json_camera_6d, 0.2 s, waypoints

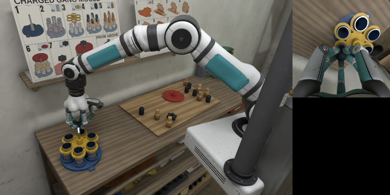R -281 111 925, -7 85 52, -94 12 -33, 25, tips 0 -20 146, 19 -6 146, 12 16 146, -12 16 146, -19 -6 146. Base. Camera 723, 7 -85 -52
{"arm": {"position": [-0.281, 0.111, 0.925], "rotation": [0.341, 0.510, -0.790, -0.937, 0.120, -0.327], "gripper": 0.025, "thumb": [0.000, -0.020, 0.146], "index": [0.019, -0.006, 0.146], "middle": [0.012, 0.016, 0.146], "ring": [-0.012, 0.016, 0.146], "little": [-0.019, -0.006, 0.146]}, "base": [0.000, 0.000, 0.000]}

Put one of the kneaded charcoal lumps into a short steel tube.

{"arm": {"position": [-0.282, 0.119, 0.930], "rotation": [0.341, 0.510, -0.790, -0.937, 0.120, -0.327], "gripper": 0.009, "thumb": [0.000, -0.015, 0.143], "index": [0.014, -0.004, 0.143], "middle": [0.007, 0.011, 0.142], "ring": [-0.007, 0.010, 0.142], "little": [-0.013, -0.005, 0.143]}, "base": [0.000, 0.000, 0.000]}
